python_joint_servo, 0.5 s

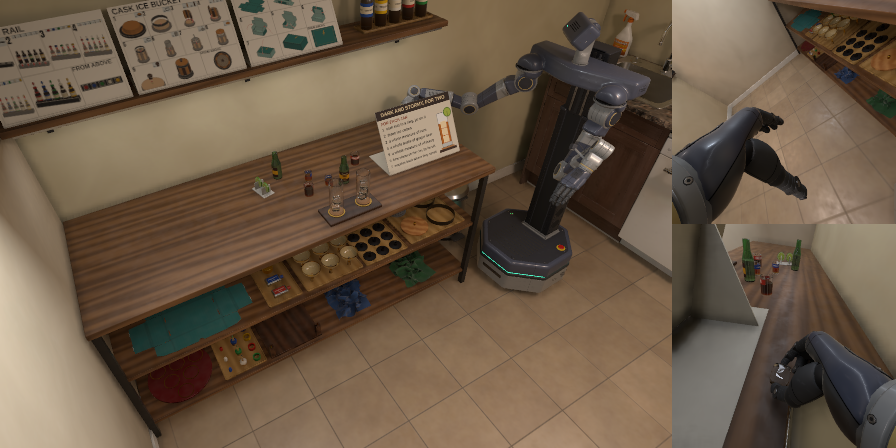R joints 53 58 -20 41 58 -70 -19, 601 -522 25, 18 47 -87, 96 -29 4, 18, tips 15 24 124, 15 70 125, 7 43 74, -10 40 66, -21 39 59. L joints -5 21 45 128 13 -115 -35, 379 311 63, 0 -4 -100, -100 4 -1, 96, tips 15 12 123, 21 -106 124, 4 -106 125, -13 -107 122, -28 -104 102. Torso joints 552. Base. Camera 1994 1125 1328, -38 -64 -67, -84 54 -3
right.servo_j([0.933, 1.018, -0.355, 0.710, 1.019, -1.228, -0.330])
right.gripper.move(0.018)
right.move_thumb(0.015, 0.024, 0.124)
right.move_index(0.015, 0.070, 0.125)
right.move_middle(0.007, 0.043, 0.074)
right.move_ring(-0.010, 0.040, 0.066)
right.move_little(-0.021, 0.039, 0.059)
left.servo_j([-0.088, 0.360, 0.789, 2.229, 0.232, -2.009, -0.603])
left.gripper.move(0.096)
left.move_thumb(0.015, 0.012, 0.123)
left.move_index(0.021, -0.106, 0.124)
left.move_middle(0.004, -0.106, 0.125)
left.move_ring(-0.013, -0.107, 0.122)
left.move_little(-0.028, -0.104, 0.102)
torso.move(0.552)
base.move(0.000, 0.000, 0.000)

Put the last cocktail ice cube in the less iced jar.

right.gripper.move(0.000)
right.move_thumb(0.016, 0.036, 0.122)
right.move_index(0.016, 0.059, 0.123)
right.move_middle(0.007, 0.043, 0.071)
right.move_ring(-0.010, 0.040, 0.063)
right.move_little(-0.021, 0.039, 0.057)
